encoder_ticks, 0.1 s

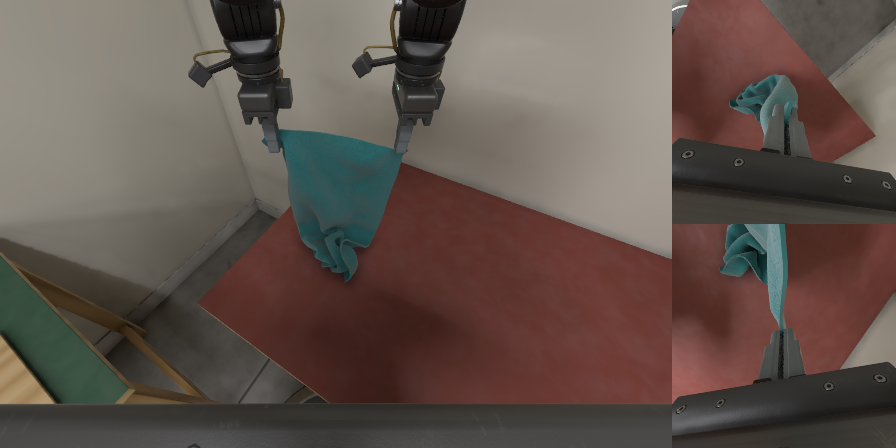R joints 128 10 -120 89 -69 38 76, 550 -124 279, 0 -1 -100, 100 -1 0, 2. L joints 128 10 -118 88 -71 38 75, 549 116 281, 0 0 -100, 100 0 0, 3. Torso joints 697. Base. Head 0 52. Camera 126 0 578, 62 0 -79, 0 -100 0
3510,2165,679,3061,1265,2479,2915,2,3499,2160,702,3047,1244,2478,2902,3,697,0,0,2048,2047,2639

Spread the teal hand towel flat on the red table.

3510,2166,680,3064,1265,2478,2916,3,3500,2160,703,3048,1244,2477,2902,0,697,0,0,2048,2047,2639
